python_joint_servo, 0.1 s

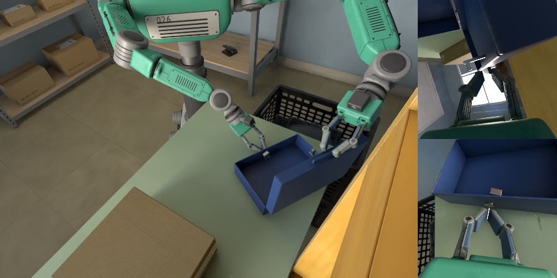R joints 89 -19 62 56 69 24 -99, 579 277 28, 44 60 -67, 44 -79 -42, 3. L joints 122 33 17 60 43 -44 73, 759 390 244, 64 -63 -43, 73 67 12, 16. Torso joints 220. Base. Camera 1100 160 686, -65 -7 -75, -1 100 -9
right.servo_j([1.557, -0.332, 1.080, 0.985, 1.201, 0.420, -1.727])
right.gripper.move(0.003)
left.servo_j([2.125, 0.580, 0.292, 1.040, 0.742, -0.764, 1.272])
left.gripper.move(0.016)
torso.move(0.220)
base.move(0.000, 0.000, 0.000)

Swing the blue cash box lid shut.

right.servo_j([1.529, -0.302, 1.117, 0.994, 1.187, 0.388, -1.629])
right.gripper.move(0.000)
left.servo_j([2.200, 0.670, 0.344, 1.236, 0.721, -0.666, 1.038])
